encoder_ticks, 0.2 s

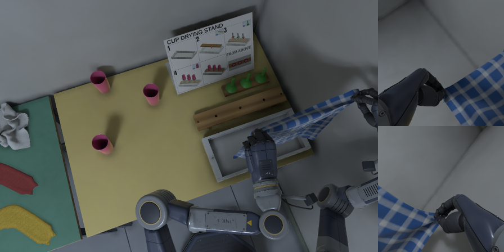R joints 36 69 8 94 42 -86 -18, 564 -414 1391, 75 6 -66, 66 5 75, 0, tips 16 49 121, 27 52 125, 6 55 126, -10 43 56, -22 42 51. L joints -6 105 -70 94 18 -102 72, 513 -105 1390, 75 -5 -66, -66 5 -75, 0, tips 19 -48 122, 16 -58 126, 5 -39 118, -10 -43 56, -22 -42 51. Torso joints 661. Base. Camera 327 118 2173, 30 -5 -95, -18 -98 0
2462,2832,2141,3115,2531,1064,1849,0,16,49,121,27,52,125,6,55,126,-10,43,56,-22,42,51,1983,3245,1252,3112,2248,892,2866,0,19,-48,122,16,-58,126,5,-39,118,-10,-43,56,-22,-42,51,661,0,0,2048

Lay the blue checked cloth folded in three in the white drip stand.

2459,2802,2141,3129,2531,1071,1841,0,19,72,108,21,38,119,5,38,116,-10,43,56,-21,41,51,1987,3224,1241,3128,2238,888,2878,0,20,-72,108,20,-37,117,5,-38,117,-11,-43,56,-21,-42,51,661,0,0,2048
